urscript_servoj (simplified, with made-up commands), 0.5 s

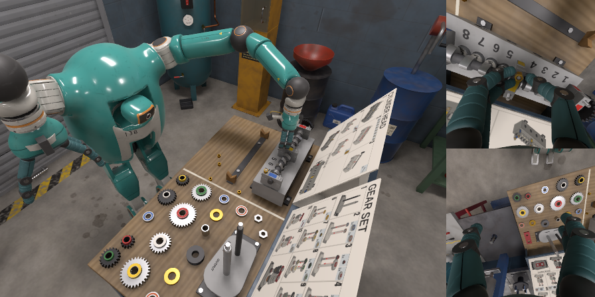R joints 125 85 -84 96 -62 107 131, 418 -319 1204, 0 0 -100, 0 100 0, 126, tips 0 -75 146, 12 74 147, -12 74 147. L joints 109 60 -109 63 -61 76 141, 588 338 975, -1 -1 -100, -55 83 0, 16, tips 0 17 145, 12 -16 146, -12 -16 146. Torso joints 471. Base. Camera 901 -342 1629, -49 53 -70, 73 69 1
right: servoj([2.1864, 1.4850, -1.4617, 1.6707, -1.0830, 1.8690, 2.2789])
right: rq_move(0)
right: set_thumb([0.000, -0.075, 0.146])
right: set_index([0.012, 0.074, 0.147])
right: set_middle([-0.012, 0.074, 0.147])
left: servoj([1.9060, 1.0534, -1.9028, 1.0959, -1.0730, 1.3247, 2.4619])
left: rq_move(223)
left: set_thumb([0.000, 0.017, 0.145])
left: set_index([0.012, -0.016, 0.146])
left: set_middle([-0.012, -0.016, 0.146])
set_torso([0.471])
set_base([0.000, 0.000, 0.0000])

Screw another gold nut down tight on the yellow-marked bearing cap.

right: servoj([2.1874, 1.4837, -1.4613, 1.6696, -1.0831, 1.8694, 2.2794])
left: servoj([1.9070, 1.0481, -1.9195, 1.0926, -1.0613, 1.3150, 2.6483])
left: rq_move(222)
left: set_index([0.012, -0.017, 0.146])
